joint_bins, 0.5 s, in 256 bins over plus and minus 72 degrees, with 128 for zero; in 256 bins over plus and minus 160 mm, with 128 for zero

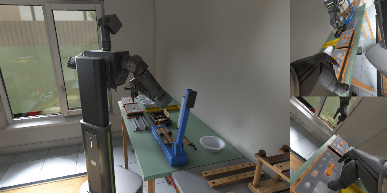R joints 12 41 -62 145 9 -79 34, 286 -54 132, 0 0 -100, 75 66 0, 39, tips 13 4 104, 13 75 106, 5 36 62, -8 33 55, -18 33 50. L joints 52 76 -77 108 111 -51 -70, 402 265 141, 0 0 -100, -9 100 0, 37, tips 13 -5 105, 13 -73 106, 5 -36 62, -8 -34 55, -18 -33 50. Torso joints 816. Base. Camera -903 -905 652, 81 50 -32, 52 -86 -2

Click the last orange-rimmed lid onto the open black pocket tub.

136 142 138 128 148 138 125 122 128 128 128 128 128 128 128 128 128 128 128 128 128 128 128 128 128 128 128 128 128 128 117 128 128 128 128 128 128 128 128 128 128 128 128 128 128 128 129 128 128 128
